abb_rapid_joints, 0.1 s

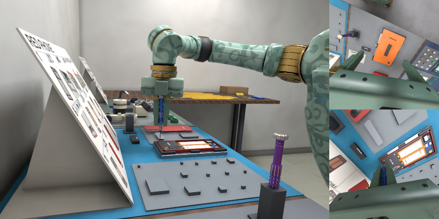R joints 124 56 -104 101 -116 105 130, 559 -304 76, 1 0 -100, -88 48 -1, 13. L joints 139 44 -95 97 159 -128 101, 534 225 234, 0 0 -100, 0 100 0, 110. Torso joints 142. Base. Camera 807 268 221, -40 -90 -18, -91 40 5
T_ROB_R: MoveAbsJ [123.8,55.7,-103.8,101.2,-115.7,105.0,129.6], vmax, fine, tool0;
T_ROB_R: g_MoveTo 13.3;
T_ROB_L: MoveAbsJ [138.5,43.9,-95.2,97.2,158.9,-128.2,100.8], vmax, fine, tool0;
T_ROB_L: g_MoveTo 110.0;
Set_torso [142.2];
Set_base [0.0,0.0,0.0];

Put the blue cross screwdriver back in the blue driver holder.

T_ROB_R: MoveAbsJ [120.9,56.0,-100.9,100.8,-117.3,106.2,151.3], vmax, fine, tool0;
T_ROB_R: g_MoveTo 0.5;
T_ROB_L: MoveAbsJ [138.5,43.7,-95.2,97.0,159.0,-128.2,100.7], vmax, fine, tool0;
